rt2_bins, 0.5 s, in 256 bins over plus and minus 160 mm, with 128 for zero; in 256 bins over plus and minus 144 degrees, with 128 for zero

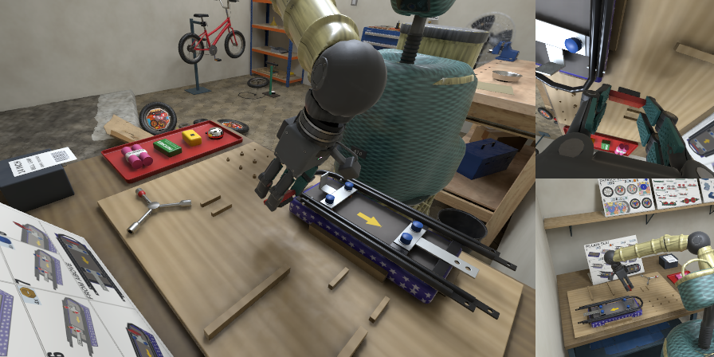R 688 137 117, 3 -39 -92, 100 7 0, 54. Camera 978 428 415, -55 -62 -56, -77 64 5

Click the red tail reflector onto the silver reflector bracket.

0 83 117 145 155 130 128 151
